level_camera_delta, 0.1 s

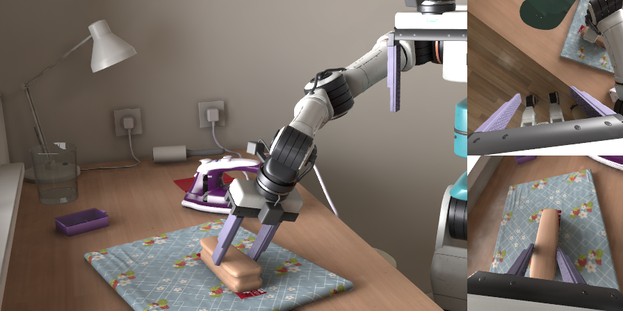R -24 528 1221, -42 87 26, 87 29 40, 59. L 340 261 1227, 0 100 0, -85 0 52, 128. Camera 587, -1 26 97, 100 5 0

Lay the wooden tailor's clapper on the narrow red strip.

R500501500499500499523 L500500500
